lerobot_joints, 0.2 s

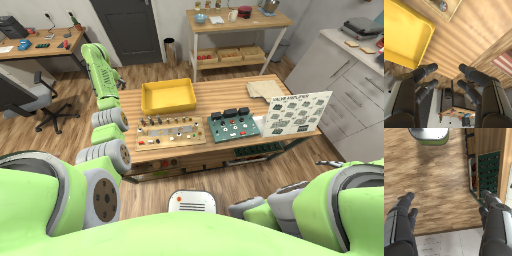R joints 71 -15 83 47 114 154 42, 217 -593 1043, 0 0 -100, 100 3 0, 126, tips 18 -74 147, 18 74 147, -18 74 147, -18 -74 147. L joints 23 49 15 51 133 118 68, 684 484 1096, 25 23 -94, -68 73 0, 40, tips 18 28 147, 18 -28 146, -18 -28 146, -18 28 146. Torso joints 801. Base. Camera 101 3 1632, 52 2 -86, 4 -100 0
{"right_j1.pos": 71.1, "right_j2.pos": -14.9, "right_j3.pos": 83.5, "right_j4.pos": 46.8, "right_j5.pos": 114.4, "right_j6.pos": 154.4, "right_j7.pos": 41.6, "right_grip.pos": 100, "right_thumb_x.pos": 18.4, "right_thumb_y.pos": -73.9, "right_thumb_z.pos": 146.7, "right_index_x.pos": 18.4, "right_index_y.pos": 73.7, "right_index_z.pos": 146.7, "right_middle_x.pos": -18.4, "right_middle_y.pos": 73.7, "right_middle_z.pos": 146.7, "right_ring_x.pos": -18.4, "right_ring_y.pos": -73.7, "right_ring_z.pos": 146.7, "left_j1.pos": 23.0, "left_j2.pos": 48.9, "left_j3.pos": 15.2, "left_j4.pos": 51.0, "left_j5.pos": 133.4, "left_j6.pos": 118.4, "left_j7.pos": 67.9, "left_grip.pos": 31, "left_thumb_x.pos": 18.4, "left_thumb_y.pos": 28.0, "left_thumb_z.pos": 146.7, "left_index_x.pos": 18.4, "left_index_y.pos": -27.7, "left_index_z.pos": 146.3, "left_middle_x.pos": -18.4, "left_middle_y.pos": -27.7, "left_middle_z.pos": 146.3, "left_ring_x.pos": -18.4, "left_ring_y.pos": 27.7, "left_ring_z.pos": 146.3, "t1.pos": 801.1, "forward.pos": 0.0, "left.pos": 0.0, "turn_left.pos": 0.0}

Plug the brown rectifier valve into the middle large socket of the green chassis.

{"right_j1.pos": 71.0, "right_j2.pos": -14.8, "right_j3.pos": 83.4, "right_j4.pos": 46.7, "right_j5.pos": 114.4, "right_j6.pos": 154.4, "right_j7.pos": 41.6, "right_grip.pos": 100, "right_thumb_x.pos": 18.4, "right_thumb_y.pos": -73.8, "right_thumb_z.pos": 146.7, "right_index_x.pos": 18.4, "right_index_y.pos": 73.6, "right_index_z.pos": 146.7, "right_middle_x.pos": -18.4, "right_middle_y.pos": 73.6, "right_middle_z.pos": 146.7, "right_ring_x.pos": -18.4, "right_ring_y.pos": -73.6, "right_ring_z.pos": 146.7, "left_j1.pos": 23.0, "left_j2.pos": 49.1, "left_j3.pos": 15.1, "left_j4.pos": 50.9, "left_j5.pos": 133.5, "left_j6.pos": 118.3, "left_j7.pos": 68.0, "left_grip.pos": 31, "left_thumb_x.pos": 18.4, "left_thumb_y.pos": 28.2, "left_thumb_z.pos": 146.8, "left_index_x.pos": 18.4, "left_index_y.pos": -28.0, "left_index_z.pos": 146.3, "left_middle_x.pos": -18.4, "left_middle_y.pos": -28.0, "left_middle_z.pos": 146.3, "left_ring_x.pos": -18.4, "left_ring_y.pos": 28.0, "left_ring_z.pos": 146.3, "t1.pos": 801.1, "forward.pos": 11.5, "left.pos": -52.7, "turn_left.pos": 3.1}
